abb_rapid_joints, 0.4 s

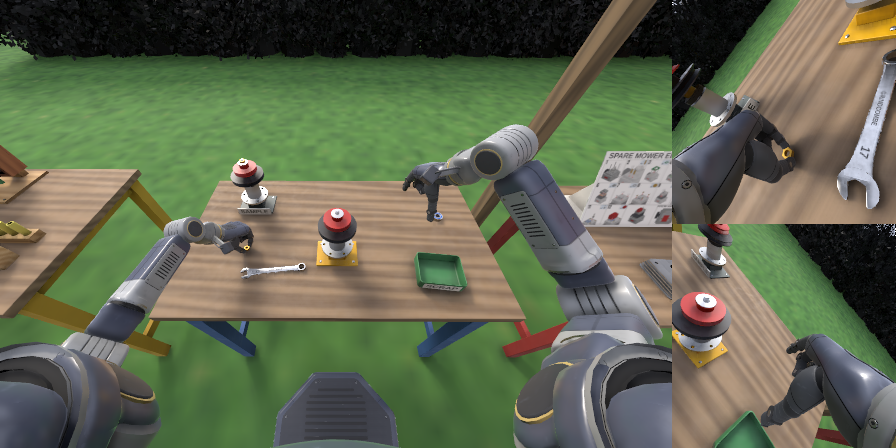R joints 51 67 -60 102 59 -86 16, 526 -208 1068, 0 0 -100, 94 34 0, 70, tips 15 -11 123, 16 104 124, 6 43 74, -10 40 66, -22 39 60. L joints 64 49 -79 70 68 -52 -34, 553 316 816, 0 0 -100, -87 50 0, 5, tips 15 -32 124, 16 -59 125, 7 -45 63, -10 -43 56, -22 -41 51. Torso joints 617. Base. Head 0 50. Camera 111 0 1474, 64 0 -77, 0 -100 0
T_ROB_R: MoveAbsJ [51.2,66.7,-59.9,102.0,58.6,-86.4,15.6], vmax, fine, tool0;
T_ROB_R: g_MoveTo 70.0;
T_ROB_R: Set_thumb [15.1,-11.2,123.0];
T_ROB_R: Set_index [15.5,104.3,123.9];
T_ROB_R: Set_middle [5.9,43.2,74.3];
T_ROB_R: Set_ring [-9.5,40.3,66.1];
T_ROB_R: Set_little [-21.6,39.3,60.0];
T_ROB_L: MoveAbsJ [64.0,49.1,-79.0,69.8,67.8,-52.3,-33.9], vmax, fine, tool0;
T_ROB_L: g_MoveTo 4.9;
T_ROB_L: Set_thumb [15.3,-32.5,124.0];
T_ROB_L: Set_index [15.7,-59.5,124.8];
T_ROB_L: Set_middle [6.5,-45.2,62.7];
T_ROB_L: Set_ring [-10.1,-42.6,55.6];
T_ROB_L: Set_little [-21.9,-41.4,50.8];
Set_torso [617.4];
Set_base [0.0,0.0,0.0];
Set_head [0.1,50.1];

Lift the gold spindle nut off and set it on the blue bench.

T_ROB_R: g_MoveTo 70.2;
T_ROB_R: Set_thumb [14.9,-12.0,123.1];
T_ROB_R: Set_index [15.5,104.4,123.8];
T_ROB_R: Set_middle [5.8,43.3,74.7];
T_ROB_R: Set_ring [-9.6,40.4,66.1];
T_ROB_R: Set_little [-21.3,38.6,60.5];
T_ROB_L: g_MoveTo 9.8;
T_ROB_L: Set_thumb [15.2,-28.6,124.1];
T_ROB_L: Set_index [15.5,-63.5,125.2];
T_ROB_L: Set_middle [6.5,-45.3,62.6];
T_ROB_L: Set_ring [-10.2,-42.8,55.3];
T_ROB_L: Set_little [-21.4,-41.4,50.9];
Set_base [-0.1,0.1,0.0];
